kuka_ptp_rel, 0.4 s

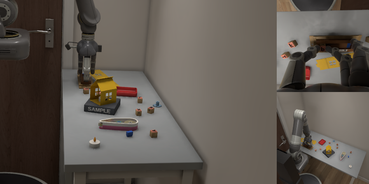R joints -1 27 14 134 -25 24 -58, 424 91 48, 0 0 -100, 12 99 0, 15, tips 0 -20 175, 30 95 177, 0 18 178, -30 94 176. Torso joints 787. Camera 188 -1761 617, 25 91 -32, 97 -23 8

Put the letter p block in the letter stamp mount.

GRIP(21.3)
SET_thumb({thumb_x 0.0, thumb_y -10.6, thumb_z 2.0})
SET_middle({middle_x 0.0, middle_y 14.0, middle_z 3.5})
